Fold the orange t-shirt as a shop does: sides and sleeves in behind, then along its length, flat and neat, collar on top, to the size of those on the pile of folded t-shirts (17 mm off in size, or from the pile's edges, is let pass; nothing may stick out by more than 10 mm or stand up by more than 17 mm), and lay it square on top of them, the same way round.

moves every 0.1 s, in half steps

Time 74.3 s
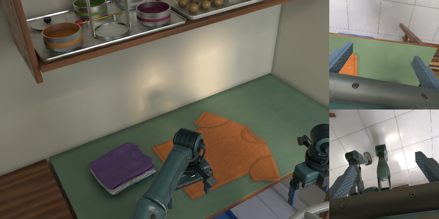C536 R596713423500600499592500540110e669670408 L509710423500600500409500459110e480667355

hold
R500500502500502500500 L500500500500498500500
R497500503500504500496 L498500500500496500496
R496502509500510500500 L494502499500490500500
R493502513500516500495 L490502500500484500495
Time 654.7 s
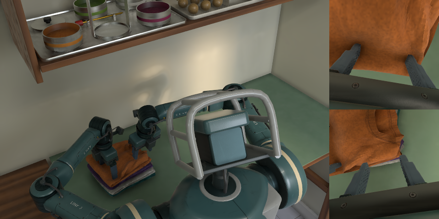C536 R471739503483596521578500562057e554681505 L438752494500600501559501420084e410701425

R483524518497500497496
R488520516
R491514512498500500496
R492512506498500500500
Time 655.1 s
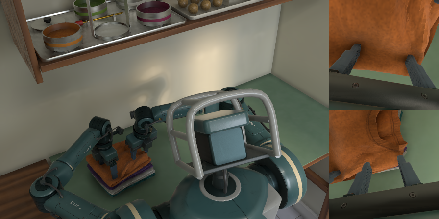C536 R468743506484597519578500562049e551684505 L438752494500600501559501420084e410701425

R495508503498500500496
hold
R500500502500500500496
R500500502
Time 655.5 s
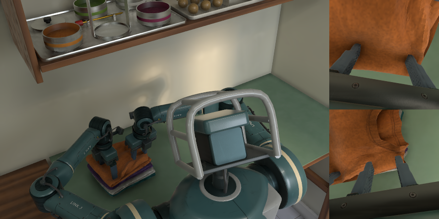C536 R468744506485597519578500562041e550685505 L438753494500600501559501420084e410701425

R500500502500500500496
hold
R500500500500500500496
hold
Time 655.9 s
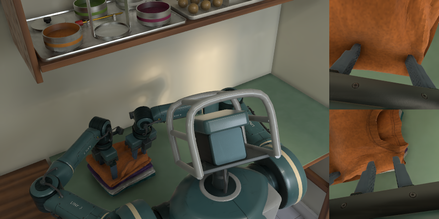C536 R468744506485597519578500562033e550685505 L438753494500600501559501420084e410701425

hold
hold
hold
hold
R500502502500500500497
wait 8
R500500500500500500504
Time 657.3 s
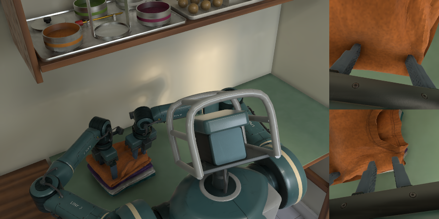C536 R468744506485597519578500562030e551685505 L438753494500600501559501420084e410701425

R500502500
R498504500
R498508500
R498510501
